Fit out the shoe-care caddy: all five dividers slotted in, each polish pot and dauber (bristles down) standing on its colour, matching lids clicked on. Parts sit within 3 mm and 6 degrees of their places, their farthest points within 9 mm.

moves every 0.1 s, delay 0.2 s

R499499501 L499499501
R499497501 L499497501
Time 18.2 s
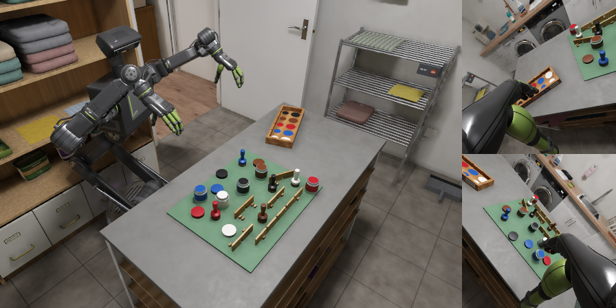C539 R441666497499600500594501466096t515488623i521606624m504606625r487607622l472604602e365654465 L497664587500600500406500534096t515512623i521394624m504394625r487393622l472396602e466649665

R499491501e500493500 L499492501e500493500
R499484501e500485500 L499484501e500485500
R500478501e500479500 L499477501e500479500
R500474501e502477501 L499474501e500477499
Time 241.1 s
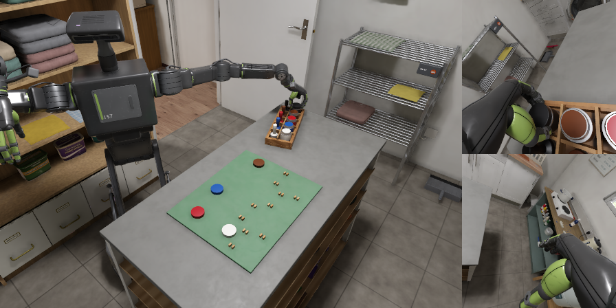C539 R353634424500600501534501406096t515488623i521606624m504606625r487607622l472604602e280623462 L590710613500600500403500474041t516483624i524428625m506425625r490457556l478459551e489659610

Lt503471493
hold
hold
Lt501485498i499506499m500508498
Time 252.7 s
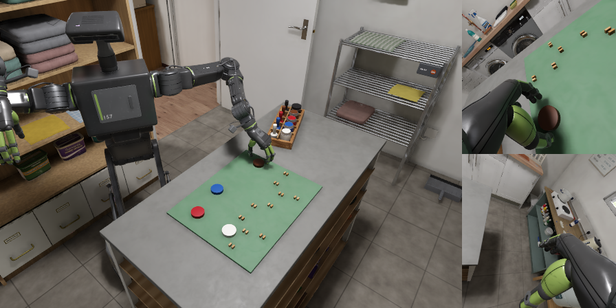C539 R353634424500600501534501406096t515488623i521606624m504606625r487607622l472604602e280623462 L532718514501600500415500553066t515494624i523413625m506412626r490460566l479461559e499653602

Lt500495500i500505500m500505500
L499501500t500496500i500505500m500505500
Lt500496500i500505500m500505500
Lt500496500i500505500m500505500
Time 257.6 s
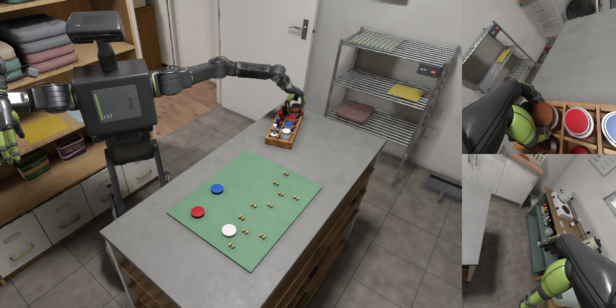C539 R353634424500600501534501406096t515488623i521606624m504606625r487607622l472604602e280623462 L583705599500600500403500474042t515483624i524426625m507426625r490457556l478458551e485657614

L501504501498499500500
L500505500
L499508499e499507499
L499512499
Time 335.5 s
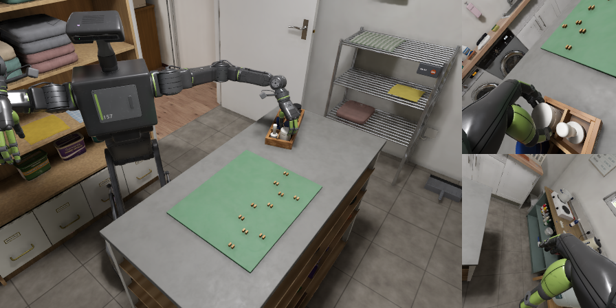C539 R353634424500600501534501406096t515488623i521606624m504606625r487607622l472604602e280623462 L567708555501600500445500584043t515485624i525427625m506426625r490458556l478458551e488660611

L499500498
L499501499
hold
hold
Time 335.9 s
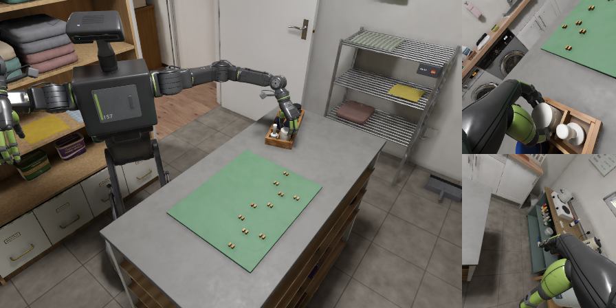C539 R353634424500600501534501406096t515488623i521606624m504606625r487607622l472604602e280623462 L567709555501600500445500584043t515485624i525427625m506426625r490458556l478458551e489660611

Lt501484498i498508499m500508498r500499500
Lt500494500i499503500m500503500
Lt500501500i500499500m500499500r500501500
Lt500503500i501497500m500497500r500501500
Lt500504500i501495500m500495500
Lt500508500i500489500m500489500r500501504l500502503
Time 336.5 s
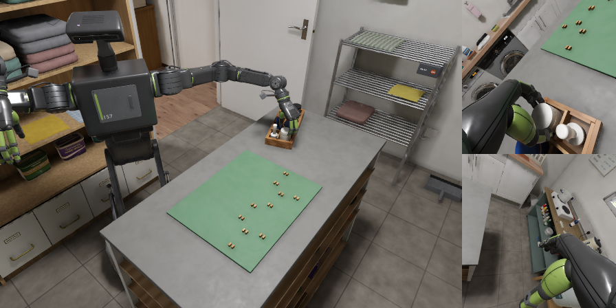C539 R353634424500600501534501406096t515488623i521606624m504606625r487607622l472604602e280623462 L567709555501600500445500584045t515486625i524426626m506426626r490457556l478458551e489660611

Lt500506500i499492500m500491500l500501503
Lt500502500m500495500r500501507l501502506
Lt500498500l501501503
Lr500500504l500500502
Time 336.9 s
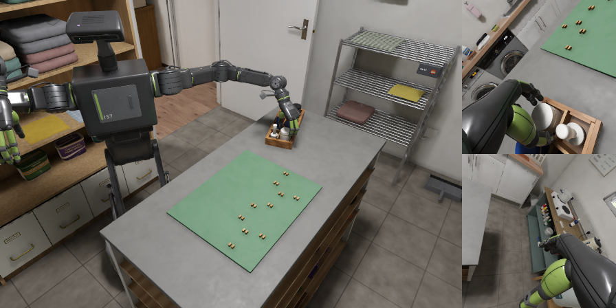C539 R353634424500600501534501406096t515488623i521606624m504606625r487607622l472604602e280623462 L567709555501600500445500584062t515493625i525416626m506416626r490459559l478460553e489660611

Lr500500502l500500502
L500498499r500500502
L500496499
L499491500r500500501l500500502
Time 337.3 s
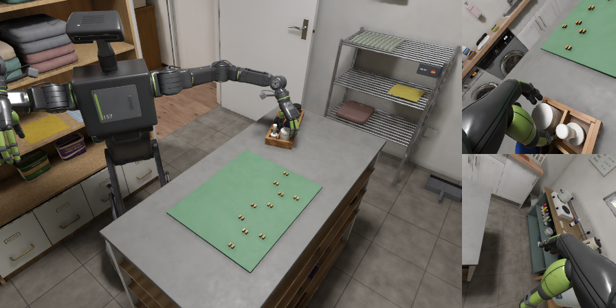C539 R353634424500600501534501406096t515488623i521606624m504606625r487607622l472604602e280623462 L567709555501600500445500584061t515491625i524416626m506416626r490460564l478460556e489660611

L498484500
L498475503500502500500
L497469507500505500500l501500501
L494476515500509500500
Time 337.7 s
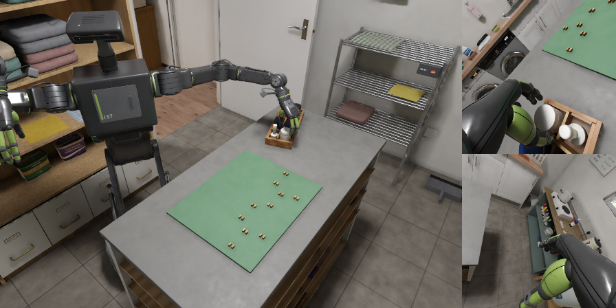C539 R353634424500600501534501406096t515488623i521606624m504606625r487607622l472604602e280623462 L567705555501600500445500584061t515491625i524416626m506416626r490460566l478461559e489659611

L490488522500513500500e496504503
L489495526500515500500e495506503
L490498527500516500500e496504502
L490500525500515500500
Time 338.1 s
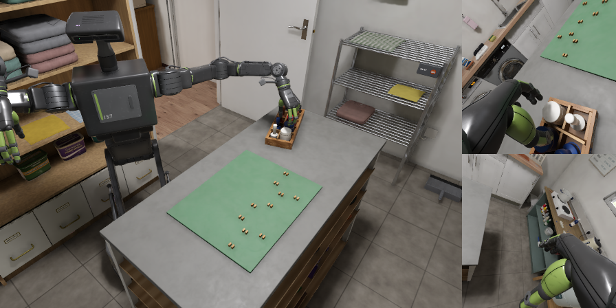C539 R353634424500600501534501406096t515488623i521606624m504606625r487607622l472604602e280623462 L565696561501600500457501590061t515491625i524416626m506416626r490460566l479461560e488658612

L491501521500513501500
L493502516500510501500
L495504511501507500500
L497504506501504500500
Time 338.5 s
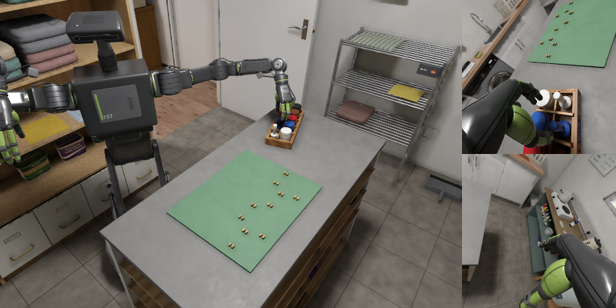C539 R353634424500600501534501406096t515488623i521606624m504606625r487607622l472604602e280623462 L561696572501600499477501597061t515491625i524416626m506416626r490460566l479461560e487659613

L498503502
hold
hold
hold
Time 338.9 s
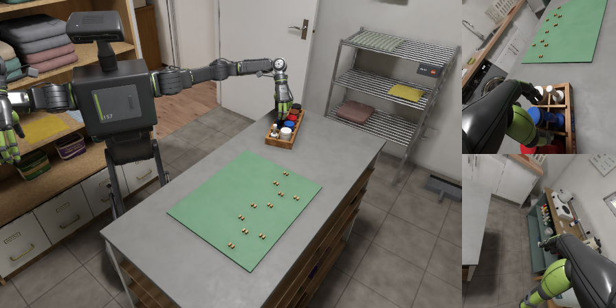C539 R353634424500600501534501406096t515488623i521606624m504606625r487607622l472604602e280623462 L560698576500600500484500599061t515491625i524416626m506416626r490460566l479461560e487660613

L499508499t500497500i500505500m500505500
L499516499500500499500
L499517499t500496500i500505500m500505500
L499512499t500497500i500505500m500505500
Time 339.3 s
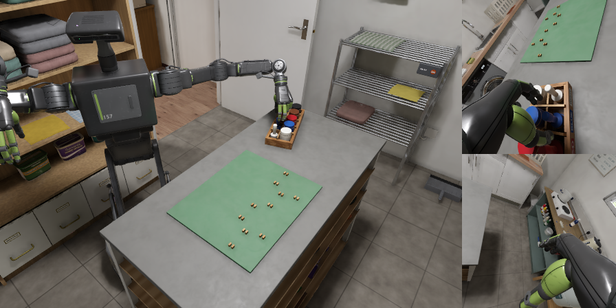C539 R353634424500600501534501406096t515488623i521606624m504606625r487607622l472604602e280623462 L560701576501600500484500599057t515490625i524418626m506418626r490460566l479461560e486660613

L499506500t500496500i500505500m500505500
Li500505500m500505500
Lt500496500i500506500m500505500
Lt500495500i500506500m500505500
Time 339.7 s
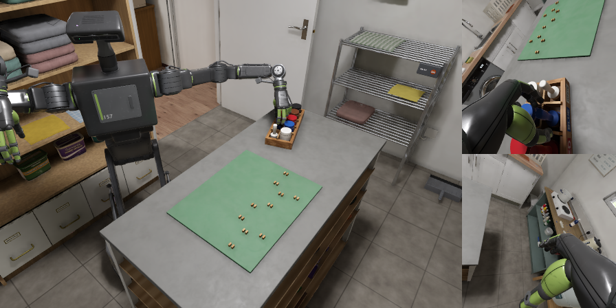C539 R353634424500600501534501406096t515488623i521606624m504606625r487607622l472604602e280623462 L560706576501600500484501599047t515486625i524424626m506424626r490460566l479461560e486663613

Li500506500m500505500
Lt500495500i500506500m500505500
Lt500495500i500506500m500506500
Lt500494500i500506500m500505500
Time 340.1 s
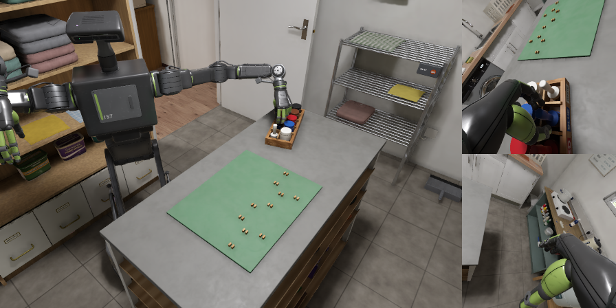C539 R353634424500600501534501406096t515488623i521606624m504606625r487607622l472604602e280623462 L560706576501600500484501599036t515481625i524431626m506430626r490460566l479461560e486663613

Lt500494500i500506500m500506500
Lt500494500i500506500m500506500
Lt500494500i500506500m500506500
Lt500494500i500506500m500506500
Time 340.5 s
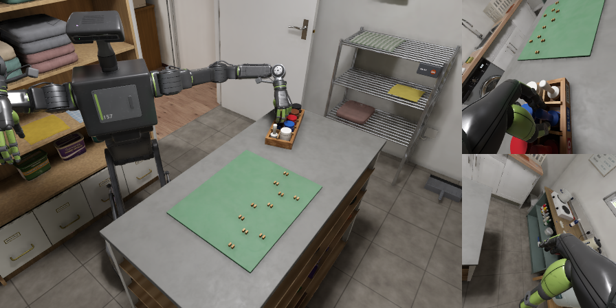C539 R353634424500600501534501406096t515488623i521606624m504606625r487607622l472604602e280623462 L560706576501600500484501599022t515475625i524438626m506437626r490460566l479461560e486663613

Lt500493500i500506500m500506500
Lt499498499i500507499m500503499
Lt500494498i499503498
L500499499t501489496i498504498m500504497r500500498l500500498
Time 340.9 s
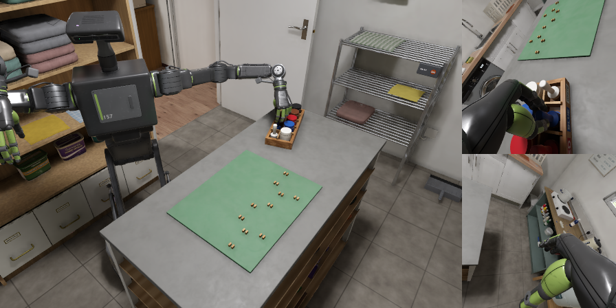C539 R353634424500600501534501406096t515488623i521606624m504606625r487607622l472604602e280623462 L560706576501600500484501599012t515470625i524444626m506443626r490460566l479461560e486663613

Lt502485496m500505497r500500497
Lt501489497m500505498l501500497
Li499505498r500500497
L499497499t501491498r500500497l501500498
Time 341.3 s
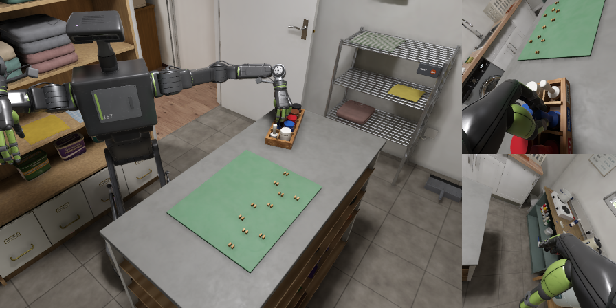C539 R353634424500600501534501406096t515488623i521606624m504606625r487607622l472604602e280623462 L560706576501600500484501599010t515468624i524444626m506442625r490460564l479461558e486663613

L499491499m500506497l500500498
L499484499r500500497l500500498
L499478499
L499475499m500505498r500499497l500499498
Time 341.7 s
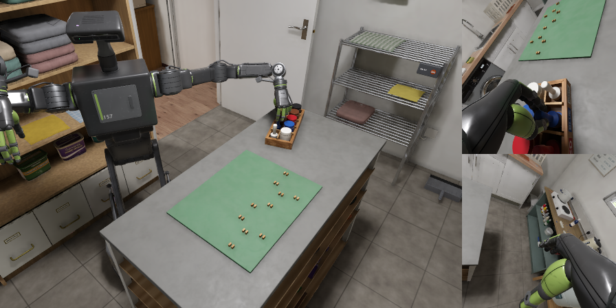C539 R353634424500600501534501406096t515488623i521606624m504606625r487607622l472604602e280623462 L560703576501600500484501599010t515469625i524445625m506442625r490460561l479460555e486662613

L499482499
L499492499
L499497500r500499498l500499498
hold
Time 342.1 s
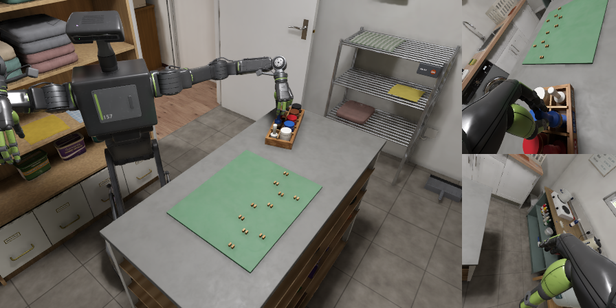C539 R353634424500600501534501406096t515488623i521606624m504606625r487607622l472604602e280623462 L560696576501600500484501599010t515469625i524445625m506442625r490459558l479460553e486659613

hold
Lr499499499l500499499
L499499499
L499502497
L498506495500500499500
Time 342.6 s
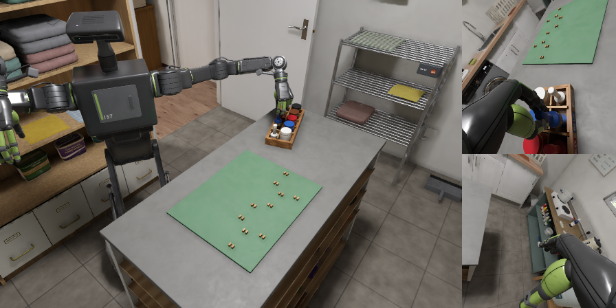C539 R353634424500600501534501406096t515488623i521606624m504606625r487607622l472604602e280623462 L560695576501600500484501599010t515469625i524445625m506442625r490458556l478458551e486659613

L498512497
L498517499
L499517499
L499514499
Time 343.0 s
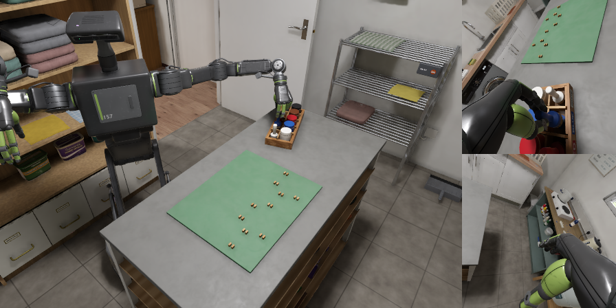C539 R353634424500600501534501406096t515488623i521606624m504606625r487607622l472604602e280623462 L559700575502600500484501599010t515469625i524445625m506442625r490458556l478458551e486660613

L499511499
L499508499
hold
L499501500t501489497i499504499r500499500
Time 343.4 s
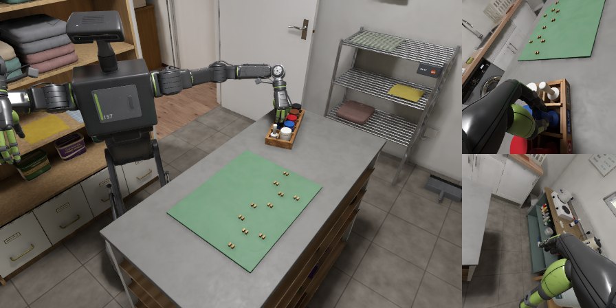C539 R353634424500600501534501406096t515488623i521606624m504606625r487607622l472604602e280623462 L559706575502600499484501599010t515469625i524445625m506442625r490458556l478458551e485663613

Lt502488496m499506497
Lt502487496i499505498m499507497
Lt501490497i499504498m500505497
L499499499t500497499i500501499m500502499
Lt500502500i500499500m501499500
